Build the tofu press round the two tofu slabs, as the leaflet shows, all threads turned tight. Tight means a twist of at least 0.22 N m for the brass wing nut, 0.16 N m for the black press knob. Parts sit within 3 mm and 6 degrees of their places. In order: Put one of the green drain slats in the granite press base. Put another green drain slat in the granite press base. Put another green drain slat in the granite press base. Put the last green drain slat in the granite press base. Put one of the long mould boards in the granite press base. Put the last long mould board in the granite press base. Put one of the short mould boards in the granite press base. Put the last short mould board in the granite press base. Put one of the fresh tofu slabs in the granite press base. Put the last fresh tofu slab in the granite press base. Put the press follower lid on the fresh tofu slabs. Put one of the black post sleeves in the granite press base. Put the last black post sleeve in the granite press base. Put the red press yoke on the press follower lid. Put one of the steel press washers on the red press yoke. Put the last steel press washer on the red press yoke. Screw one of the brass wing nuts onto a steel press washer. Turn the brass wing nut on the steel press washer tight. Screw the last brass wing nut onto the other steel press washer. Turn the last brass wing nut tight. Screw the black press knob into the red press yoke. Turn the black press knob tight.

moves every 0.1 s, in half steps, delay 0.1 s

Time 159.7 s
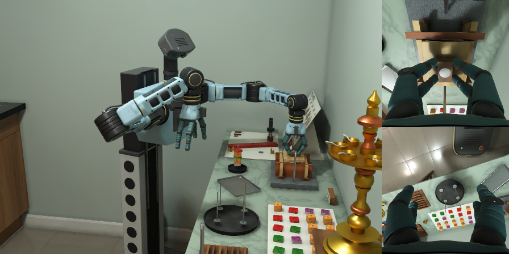C516 R502617611500600500546500589112t519434631i519566631m481566631r481434631e437598595 L615660701500600499598500482023t519519630i519480630m481480630r481519630e580608770

L498508503500498500500
L498510503
L498510503
L499510502
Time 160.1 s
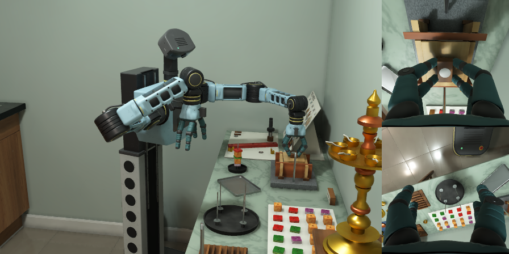C516 R502617611500600500546500589112t519434631i519566631m481566631r481434631e437598595 L615661701500600499599500483023t519519630i519480630m481480630r481519630e580609770

L499510502
L499508502
hold
hold
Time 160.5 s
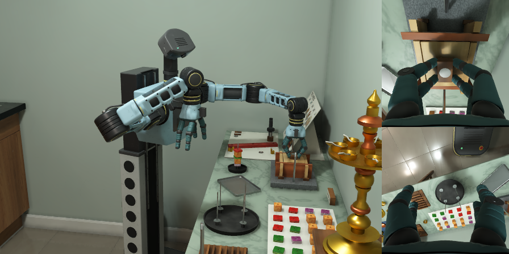C516 R502617611500600500546500589112t519434631i519566631m481566631r481434631e437598595 L615663701500600499599500483023t519519630i519480630m481480630r481519630e580609770

hold
L499502502t500487495i500523490m500523490r500479491
Lt500501500i500501500m500501500r500501500
Lt500502500i500498500m500498500r500502500
Lt500503500i500496500m500496500r500503500
hold
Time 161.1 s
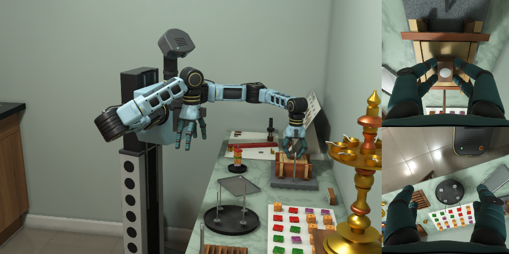C516 R502617611500600500546500589112t519434631i519566631m481566631r481434631e437598595 L615663701500600499599500483028t519522630i519478631m481478630r481522631e580610770

hold
Lt500501500i500498500r500502500
Lt500502500m500498500r500503500
L498484503t500503501m500498501
L499458506i500499500
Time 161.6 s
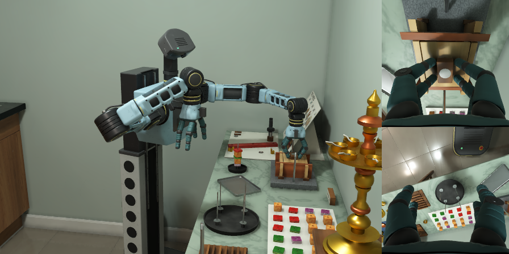C516 R502617611500600500546500589112t519434631i519566631m481566631r481434631e437598595 L615663701500600499599500483033t519524630i519475631m481475630r481525630e580610770

L498430520497496501500
L498408545497490501500
L498402577497484501500r500501501
L500406603496480500500
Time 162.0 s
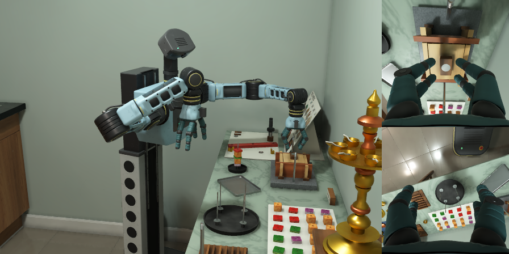C516 R502617610500600500546500589112t519434631i519566631m481566631r481434631e437598595 L615651705500600498599499487036t519526631i519474631m481474631r481526631e580606773

L500428624495474502500
L501460638493472501500
L500486647494468503500
L500504651493468501500
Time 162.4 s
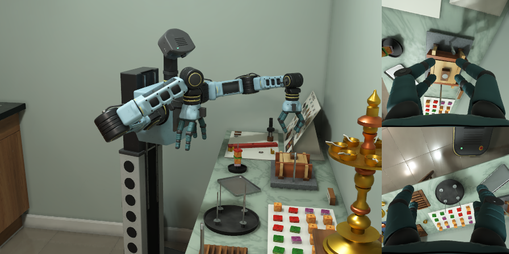C516 R502617611500600500546500589112t519434631i519566631m481566631r481434631e437598595 L615640726501600494600499501036t519526631i519474631m481474631r481527631e575603789

L498512650493468501500
L498516650493468501500e425504602
L498516650495468502500
L499516649496468500500
